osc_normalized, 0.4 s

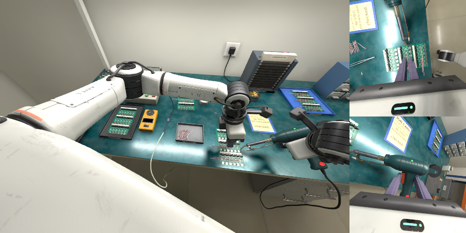R 527 -274 118, 56 -32 -76, 42 -68 60, 46. L 472 -55 43, 8 -23 -97, -93 -36 1, 7. Base. Head 27 50. Camera 139 35 521, 57 29 -76, 45 -89 0

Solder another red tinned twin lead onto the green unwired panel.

[0.000, 0.000, 0.000, 0.000, 0.000, 0.000, 0.33, -0.067, 0.542, 0.177, -0.038, -0.028, 0.228, 0.87, 0.000, 0.000, 0.000, 0.000, 0.000]
